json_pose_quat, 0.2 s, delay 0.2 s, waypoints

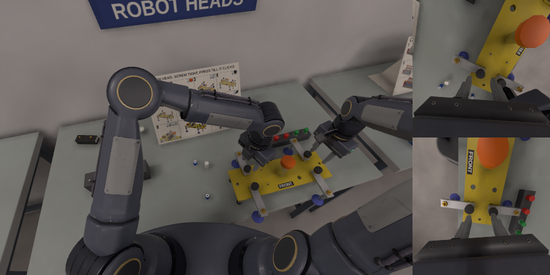R 404 -395 1017, 0 0 -100, 88 48 0, 44. L 367 -145 1016, 0 0 -100, -80 -60 0, 42. Base. Head 1 54. Camera 46 0 1596, 59 2 -81, 3 -100 0
{"right": {"position": [0.404, -0.395, 1.017], "rotation": [0.001, -0.510, -0.860, 0.001], "gripper": 0.044}, "left": {"position": [0.367, -0.145, 1.016], "rotation": [0.000, 0.895, -0.447, -0.001], "gripper": 0.042}, "base": [0.000, 0.000, 0.000], "head": [0.026, 0.938]}

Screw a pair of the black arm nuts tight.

{"right": {"position": [0.430, -0.387, 1.000], "rotation": [0.001, -0.221, -0.975, -0.001]}, "left": {"position": [0.368, -0.145, 1.022], "rotation": [0.000, 0.998, -0.063, -0.002]}, "base": [0.000, 0.001, 0.000]}
